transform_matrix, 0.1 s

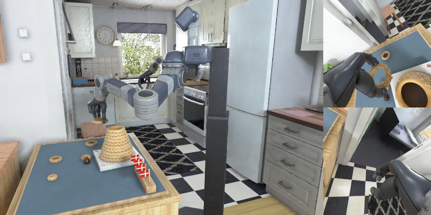R 457 -385 291, 1 0 -100, 98 20 1, 23, tips 15 28 124, 24 66 125, 6 65 125, -10 40 66, -22 39 60. L 458 268 217, 1 0 -100, -79 62 0, 71, tips 15 -5 124, 24 -91 126, 6 -91 125, -10 -42 56, -22 -41 51. Base. Camera -175 1310 547, 27 -94 -22, -96 -28 -1
right matrix: -0.205 0.979 0.006 0.457 0.979 0.205 0.001 -0.385 0.000 0.006 -1.000 0.291; gripper: 0.023; thumb: 0.015 0.028 0.124; index: 0.024 0.066 0.125; middle: 0.006 0.065 0.125; ring: -0.010 0.040 0.066; little: -0.022 0.039 0.060
left matrix: -0.618 -0.786 0.006 0.458 -0.786 0.618 0.003 0.268 -0.006 -0.002 -1.000 0.217; gripper: 0.071; thumb: 0.015 -0.005 0.124; index: 0.024 -0.091 0.126; middle: 0.006 -0.091 0.125; ring: -0.010 -0.042 0.056; little: -0.022 -0.041 0.051
base: 0.000 0.000 0.000

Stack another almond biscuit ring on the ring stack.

right matrix: -0.204 0.979 0.006 0.457 0.979 0.204 0.001 -0.385 -0.001 0.006 -1.000 0.291; middle: 0.006 0.066 0.125; ring: -0.010 0.040 0.065; little: -0.021 0.039 0.060
left matrix: -0.734 -0.680 -0.003 0.410 -0.680 0.734 0.000 0.268 0.002 0.002 -1.000 0.216; gripper: 0.056; thumb: 0.016 -0.019 0.124; index: 0.023 -0.082 0.126; middle: 0.006 -0.084 0.125; ring: -0.010 -0.041 0.056; little: -0.021 -0.041 0.051
